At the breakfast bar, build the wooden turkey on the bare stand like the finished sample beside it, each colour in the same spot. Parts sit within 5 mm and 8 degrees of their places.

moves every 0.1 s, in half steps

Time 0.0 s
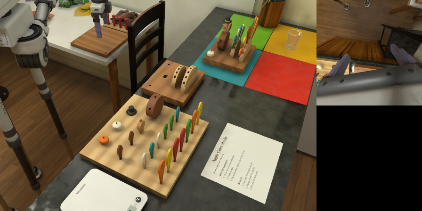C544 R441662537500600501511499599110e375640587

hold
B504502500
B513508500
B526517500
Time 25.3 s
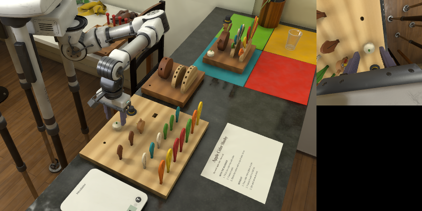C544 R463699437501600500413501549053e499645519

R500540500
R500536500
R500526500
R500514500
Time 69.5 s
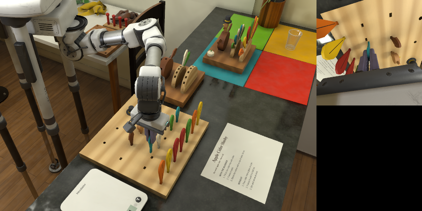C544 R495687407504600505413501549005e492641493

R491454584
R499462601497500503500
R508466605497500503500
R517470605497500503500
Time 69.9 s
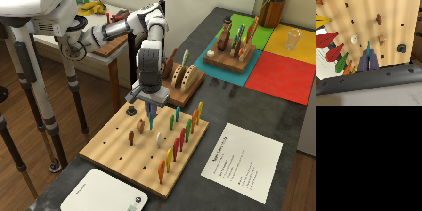C544 R495680428503600503413501549005e495635513

R522472604495500503500
R530474602495500505500
R536476600495500505500
R540476599495500503500
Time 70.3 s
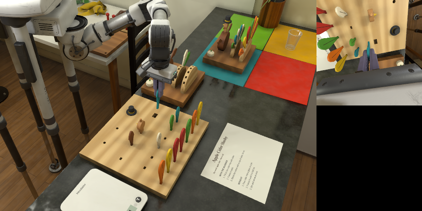C544 R502674449500600498413501549005e494635536

R542478599495500503500
R544478599495500503500
R547480596495500503500
R547480596497500503500
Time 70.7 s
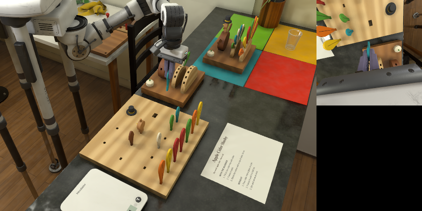C544 R512670469498600494413501549005e490638554

R547482596497500503500
R546484598497500503500
R544486599496500501500
R540490601e462500558
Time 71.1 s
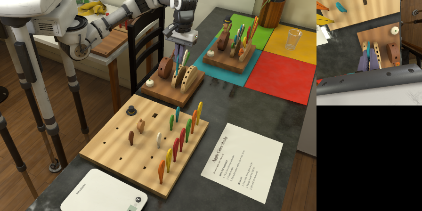C544 R522666490497600491413501549005e485642568

R536496600e454488556
R527504596500500502500e457496551
R518514584
R509522555
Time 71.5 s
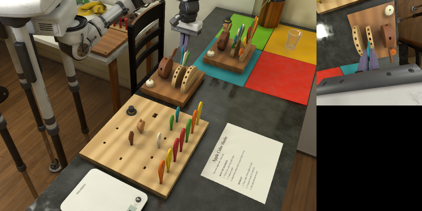C544 R527668509496599491413501549005e477642579

R502522526
R497514507
R498506500
hold
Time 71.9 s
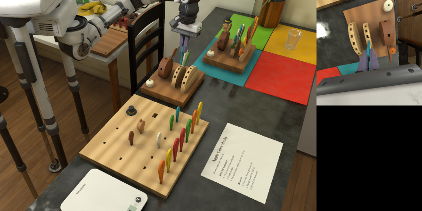C544 R527671511496600491413500549005e476644581

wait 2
R500502500
R500504500
R500508500
R500510498
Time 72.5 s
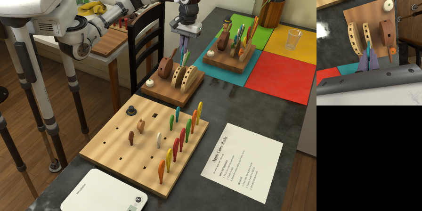C544 R527671511496600491413500549005e476645581

R500510498
R500510498
R500512498
R500512498
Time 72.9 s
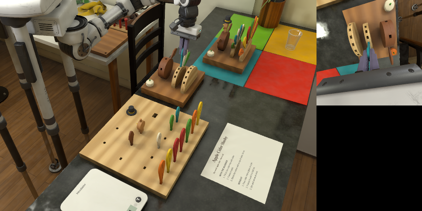C544 R527674510496600491413500549005e476646582

R500510498
R500510498
R500510498e495496503
R500510498e491488504
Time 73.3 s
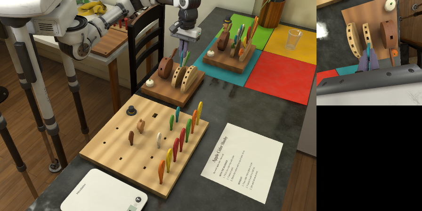C544 R527676510496600491413500549005e476646582

R500510498e489484505
R500510500e491486504
R500508500e493492504
hold
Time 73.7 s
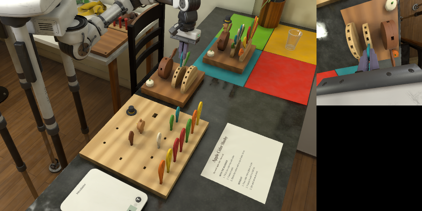C544 R527678510496600491413500549005e474643583

hold
R500500500500500500500
R500500500500500500517
hold
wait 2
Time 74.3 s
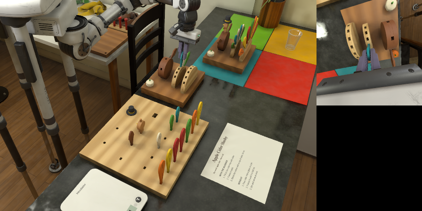C544 R526678510496600491413501549016e474643583

hold
hold
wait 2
R496488493
R491476481
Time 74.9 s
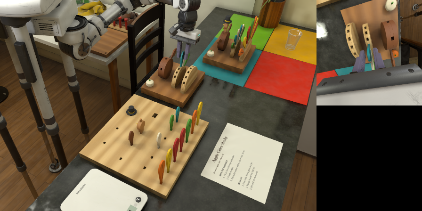C544 R526677509496600491413501549022e474643582

R483468453
R476468425500500500504
R475474405
R478482396
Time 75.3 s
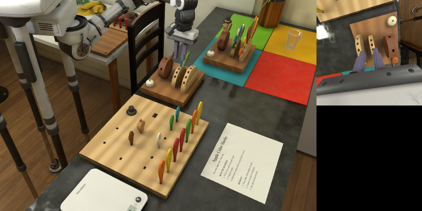C544 R522671495496600491413501549022e478638575

R483488393503500497500
R487492394507500494500
R492494395509500494500e542482408
R494496395511500493500e544494399
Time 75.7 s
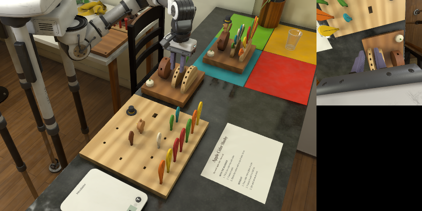C544 R518669473499600496413501549026e486633557

R496496394513500493500e538492390
R498498396513498493500
R500498395513498493500
R500500395513500493500
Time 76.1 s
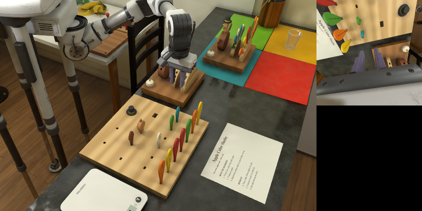C544 R517668451503600505412500548026e492630533

R500502395512500491500
R501502393512500491500
R502504395513500493500
R499506393509502494500
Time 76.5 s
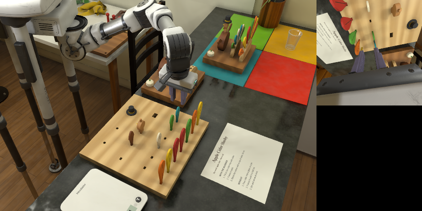C544 R517668429508599514412501548026e491630506

R497510394507502494500
R498514396
R496522404501500498500
R493528419e462524408
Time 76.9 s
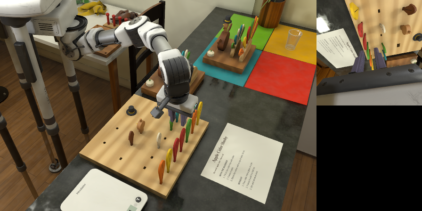C544 R516671408511598518413501548026e484635481

R494530448e476518444
R498526474e490512476
Re501506496
hold
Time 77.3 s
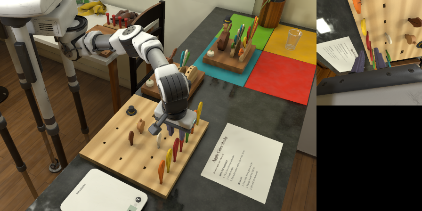C544 R515676400511598518413501548026e481638473

R500500500
hold
hold
hold
R500514502
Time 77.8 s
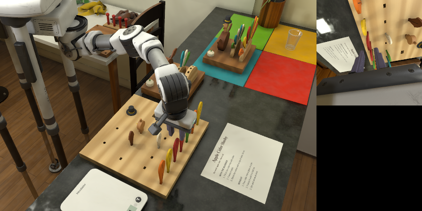C544 R515676400511598517413501549026e481638474

R502530501500500502500
R502546501
R502550500
R500544500
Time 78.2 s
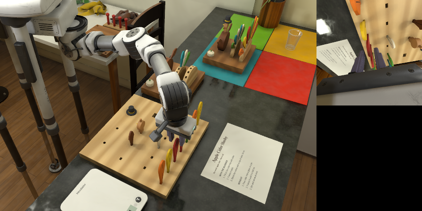C544 R516684400510598518413500548026e483641475

R500534500
R500518500
hold
hold
R498500500500500500474
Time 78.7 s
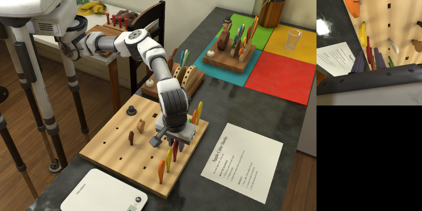C544 R516688400510598518413500548026e485643476

R500500500
hold
hold
hold
